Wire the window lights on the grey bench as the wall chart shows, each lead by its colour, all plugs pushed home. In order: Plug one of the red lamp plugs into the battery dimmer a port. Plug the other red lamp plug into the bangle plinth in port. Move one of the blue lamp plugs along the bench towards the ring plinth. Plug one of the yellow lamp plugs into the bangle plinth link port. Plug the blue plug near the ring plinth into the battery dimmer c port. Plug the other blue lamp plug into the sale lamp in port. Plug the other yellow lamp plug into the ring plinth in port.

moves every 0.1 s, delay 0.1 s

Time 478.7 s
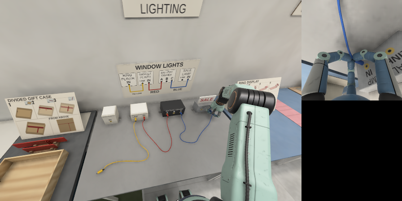C543 R629669392508599513471490595004t500491631i510505632m492503632e588565317 E491543

R500501506
R499500506
R499500506
R499500507500502500500
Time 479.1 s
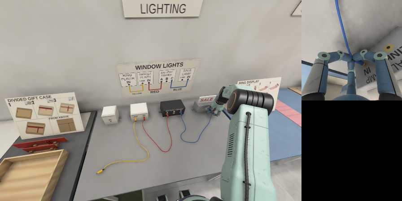C543 R630670395507599515471488595003t500491631i510505632m492503631e588567318 E491543

R498500509501505500500
R497500511501505500500
R496500512500505500500
R497500512
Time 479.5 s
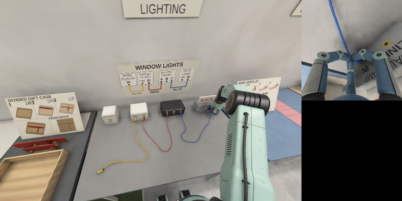C543 R629670397507599515476487596004t500489631i510502631m492500631e588570320 E491543

R497500511t500504499
R497498510
Ri495503498
R498499506
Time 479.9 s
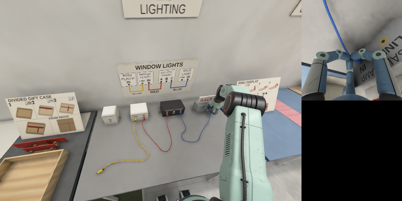C543 R629669399507599514479488597006t500487632i511500631m491499631e587572321 E491543

R499500503
R499500503
hold
hold
